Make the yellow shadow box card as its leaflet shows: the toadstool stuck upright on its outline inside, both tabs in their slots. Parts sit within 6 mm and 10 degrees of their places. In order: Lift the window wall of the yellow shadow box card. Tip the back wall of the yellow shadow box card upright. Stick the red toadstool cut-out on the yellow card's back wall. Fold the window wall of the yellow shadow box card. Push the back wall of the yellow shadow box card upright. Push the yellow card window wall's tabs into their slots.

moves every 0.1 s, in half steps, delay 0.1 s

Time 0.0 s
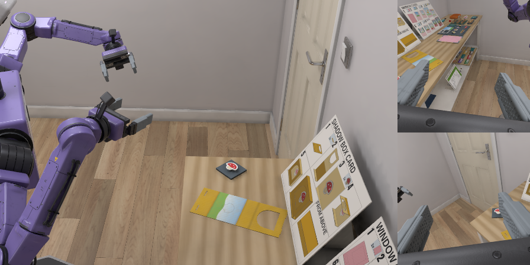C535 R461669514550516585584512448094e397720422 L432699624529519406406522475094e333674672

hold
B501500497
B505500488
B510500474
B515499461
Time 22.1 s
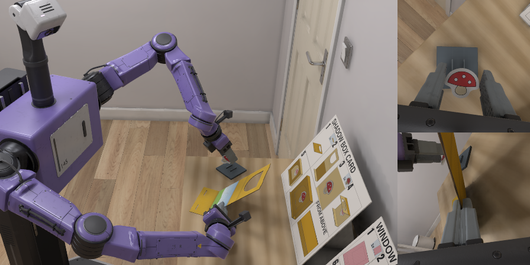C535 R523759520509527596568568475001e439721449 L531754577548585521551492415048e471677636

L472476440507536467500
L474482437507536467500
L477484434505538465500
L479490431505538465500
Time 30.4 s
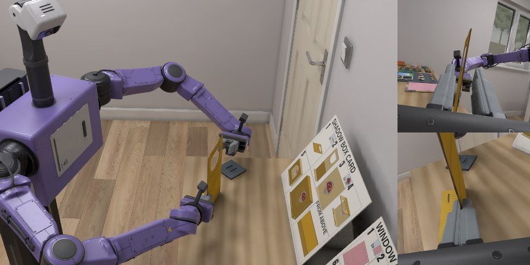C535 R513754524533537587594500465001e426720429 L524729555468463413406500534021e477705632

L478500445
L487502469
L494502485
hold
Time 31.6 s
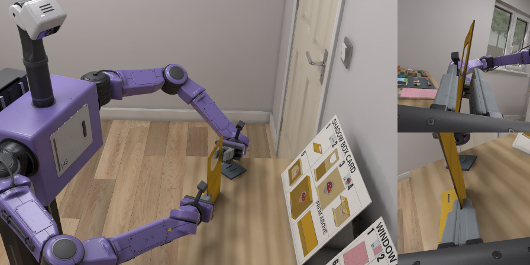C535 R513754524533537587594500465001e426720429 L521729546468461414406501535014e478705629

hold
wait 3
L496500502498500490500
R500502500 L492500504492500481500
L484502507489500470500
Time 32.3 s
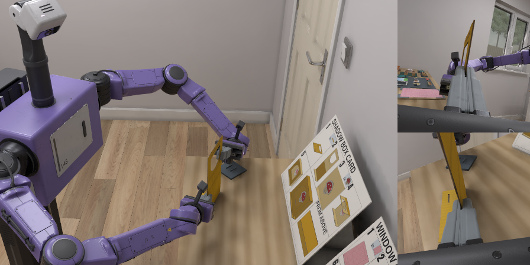C535 R513754524533537587594500465001e426720429 L521729546467461414406501535002e478705629

L480504509485500462500
L474506510483500455500
L474508510483500452500
L474510510481500451500
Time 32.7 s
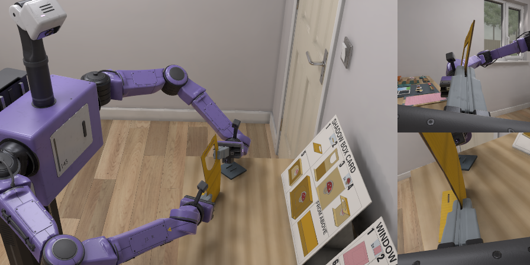C535 R513754524533537587594500465001e427720429 L518730547460461417408522534002e479706628

L474512510481502451500
L475514508481502451500
L477516509482500449500
L478516508482500449500
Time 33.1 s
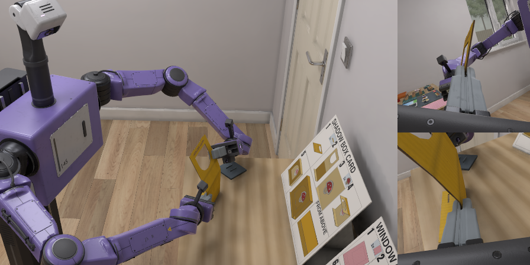C535 R513754524532537587594500465001e427720429 L514731549450465421418549530002e479706628

L479518506483500452500
L481520508483500452500
L482520506483500452500
L485522506482500449500
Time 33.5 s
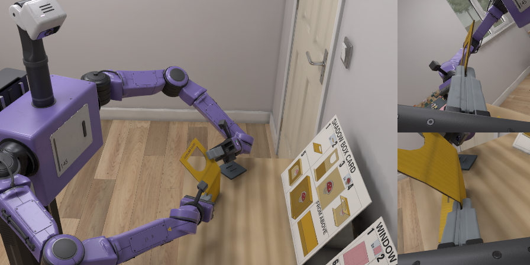C535 R513754524532537587594500465001e427720429 L511733550442471424433570525002e479706627

L486522504482500449500
L489522504481500451500
L489522504481500451500
L492522504481498451500
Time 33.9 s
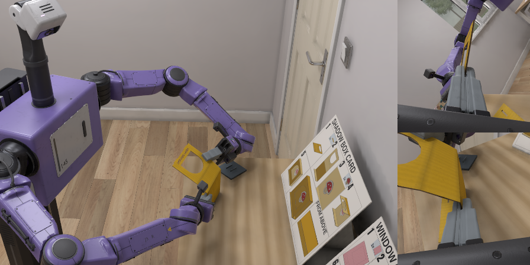C535 R513754524532537587594500465001e427720429 L508737551435481426455587517002e480706627

L492522504481498451500
L493522502481498451500
L496522502481498451500
L497520500481500451500
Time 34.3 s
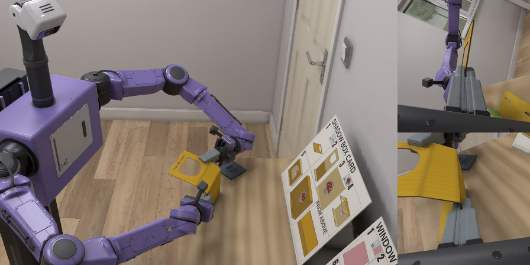C535 R513754524532537587594500465001e427720429 L506740552431491428480598507002e479705627

L499520502481500451500
L500518500481498451500
L500518500481498451500
L501518498481498451500e488496521
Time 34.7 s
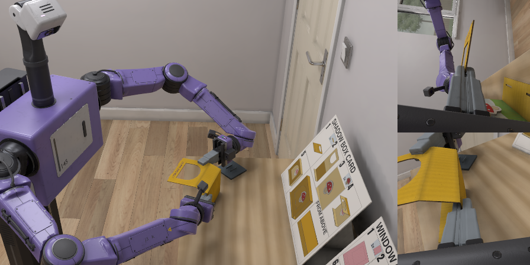C535 R513754524532537587594500465001e427720429 L505744552431504428510599496002e479703629

Re503492500 L504516498481498451500e489500522
L504516498480500449500
L507514498480500449500
L507514498480498449500
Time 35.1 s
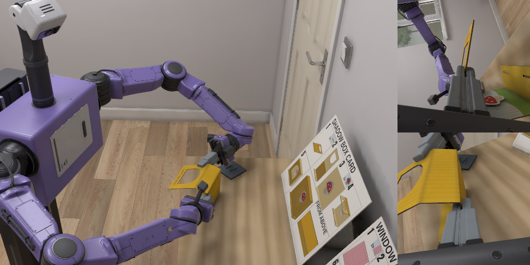C535 R513754524532537587594500465001e427719429 L505747552433516427537592486002e477703632

L508512496480498452500
L508510496480498452500
L508508496480498452500
L509508495478498451500
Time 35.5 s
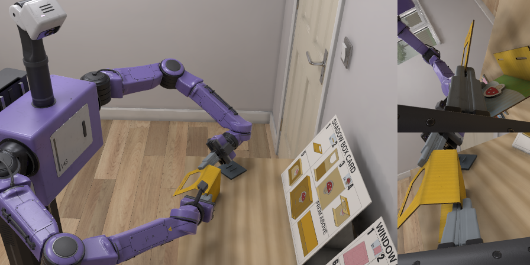C535 R513754524532537587594500465001e427718429 L506749552439526425560576477002e475702635

L509508495478498451500
L511506496480500449500
L511506496480500452500
L512504495480500452500
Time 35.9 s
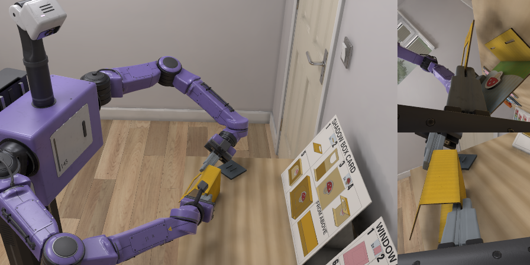C535 R513754524532538587594500465001e427718429 L508750551447533422579554470002e473701638

L512506495480500452500
L512504495478498451500
L512502495480498452500
L511502496480498455500
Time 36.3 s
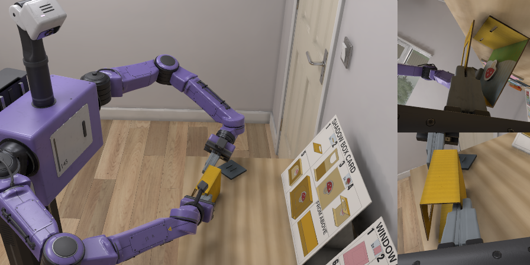C535 R513754524533538587594500465001e427718429 L510751550457538418590528466002e470701642

L509500495483500460500
L507500498488500474500
L504500498
hold
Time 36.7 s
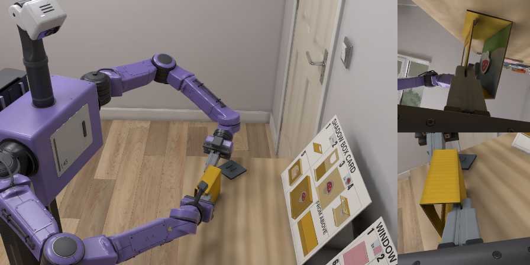C535 R513754524533538587594500465001e427718429 L511751550466540415593503465002e467702645

hold
hold
L500504500
L498508499
L497512500
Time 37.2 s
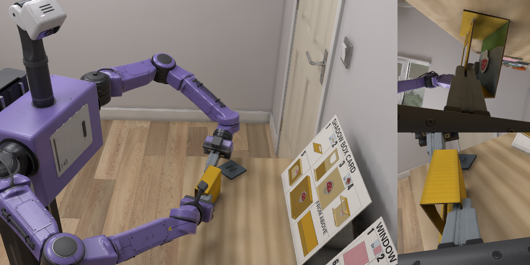C535 R513754524533538587594500465001e427718429 L511752550467540414593501464002e467702645

L498510499
L500508500497500497500
L501504498495500493500
L503504497495500491500
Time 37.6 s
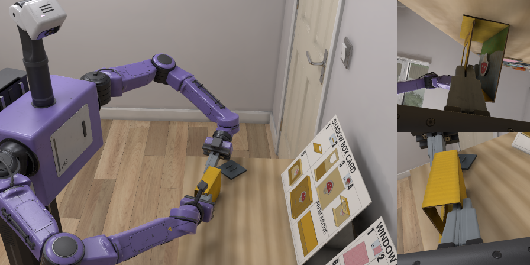C535 R513754524533538587594500465001e427718429 L511753550467540414593501464002e467702645

R502502501502500501500 L504504498495500488500
L501506498497500495500
L500504500500500503500
L500498500501500506500
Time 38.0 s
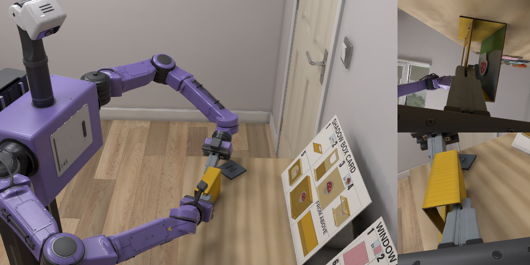C535 R513754524533538587594499465001e427718429 L511753550468540414593496464002e467702645

L500492500501500506500
L500490500
L500492500500500503500
hold
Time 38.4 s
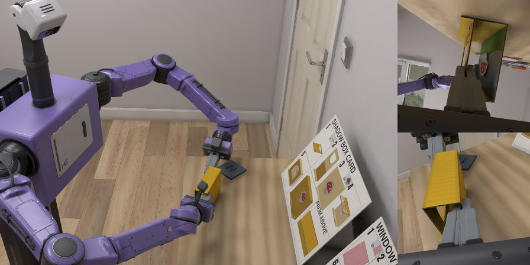C535 R513754524533537587594500465001e427718429 L511753550468540414593499465002e467702645

L500494497
hold
hold
L498502499
R499504502497500500518 L498506499497500500517
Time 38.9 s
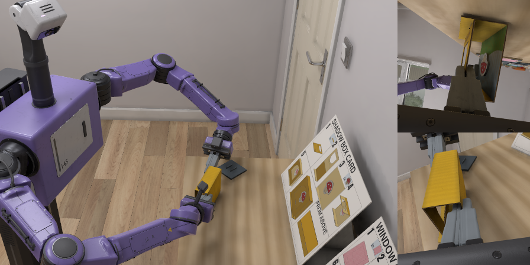C535 R513754524533536587594500465001e427719429 L511753550468541415593500464002e467702645

hold
hold
hold
R498500496 L501502506
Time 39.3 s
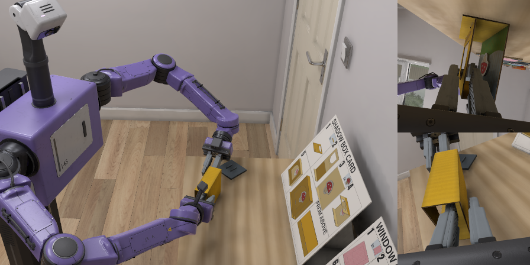C535 R513755524533537587594500465019e427719429 L511753549468540414593499465019e467702645

R490498474 L510500526
R481496448502500501510 L519496552500500500511e488508511
R471482425 L528484573e484504516
R466468415500500500522 L532468586500500500531
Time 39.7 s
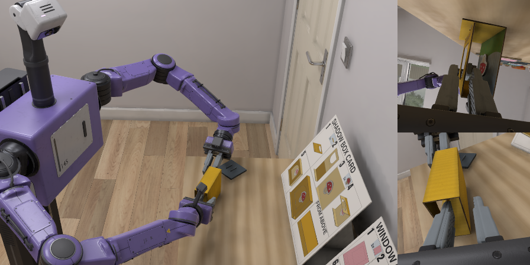C535 R512754521533538587594500465029e425718427 L513753553468540414593499464020e466702646

R465444414 L532444586
R467426418500498500524 L532424584500500500524
R470408423 L529408575
R474406432 L525406567
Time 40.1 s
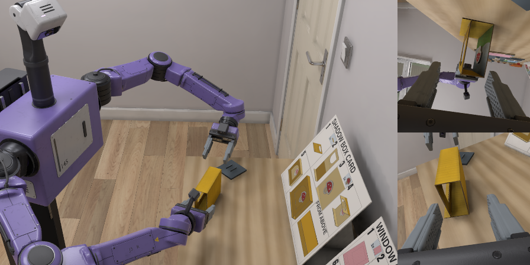C535 R507747507533538587593500464076e416714418 L518746566468540414594499465076e463701649

R481426453 L516428547
R490456474500500500500 L510458526
R496484492
hold
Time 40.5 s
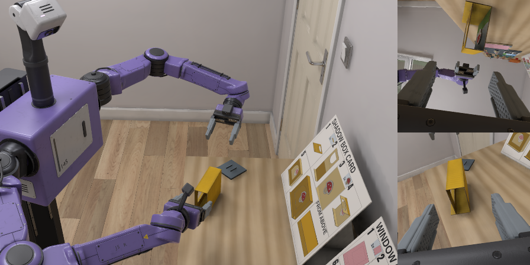C535 R503735498533537587594500465076e410709413 L521734575468540414594499465075e461698651

hold
hold
hold
hold
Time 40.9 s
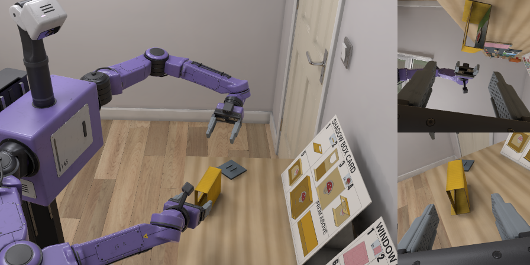C535 R503735498533537587594500465076e410708413 L521733575468540414593499465075e461698651

L498502499
hold
hold
hold
hold
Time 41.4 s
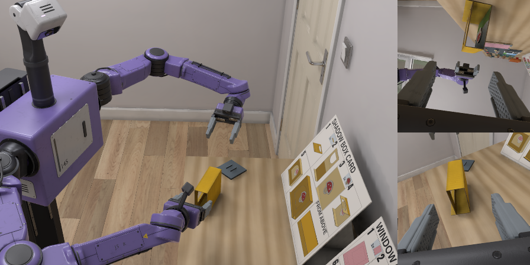C535 R503735498533537587594500465076e410708413 L521734575468540414593500465075e461698651

hold
hold
hold
hold
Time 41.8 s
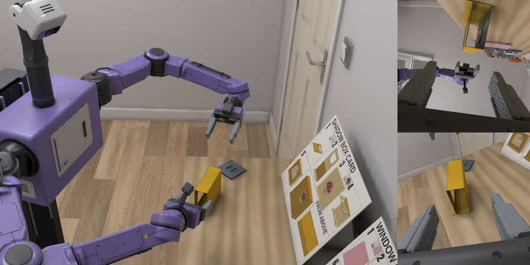C535 R503735498533537587594500465076e410708413 L521734575468540414593500465075e461698651

hold
hold
hold
hold
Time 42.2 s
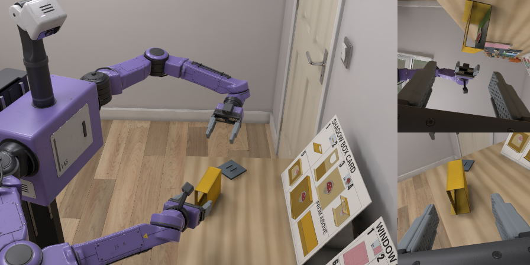C535 R503735498533537587594500465076e410708413 L521734575468540414593500465075e461698651

done
